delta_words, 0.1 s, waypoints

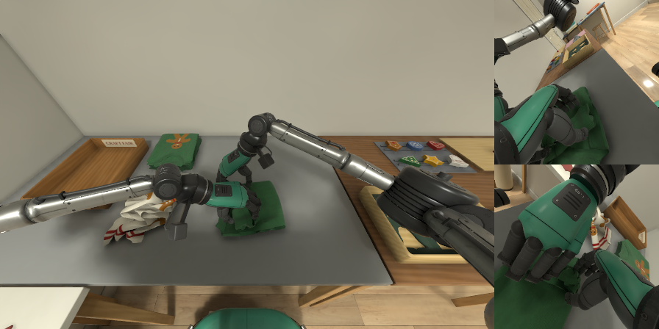R -30 420 330, 16 99 3, -97 16 -17, 50, tips 15 14 124, 21 79 125, 4 79 125, -13 79 121, -27 82 109. L -14 422 223, 22 98 2, -96 22 -18, 49, tips 15 -15 124, 21 -79 125, 4 -79 125, -13 -79 122, -28 -81 109. Base. Head 0 36. Camera 481, 0 70 71, 100 0 0

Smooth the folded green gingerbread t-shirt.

R right 3 up 24 away 1 tipleft 3 open 1t500500500i500500500m500500500r500500500l500500500 L left 5 up 22 near 1 ccw 1 tipleft 2 open 1t500500500i500500500m500500500r500500500l500500500 B501500500 E499500
